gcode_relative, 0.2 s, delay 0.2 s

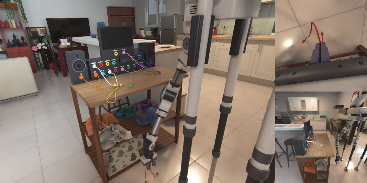R 411 175 258, 4 0 -100, 3 100 0, 3. Base. Camera -242 671 1209, 77 -51 -39, -57 -82 -5

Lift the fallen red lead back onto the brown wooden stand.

G91 G1 X0.0 Y0.0 Z0.0 A0.0 B0.0 C0.0 S3.8
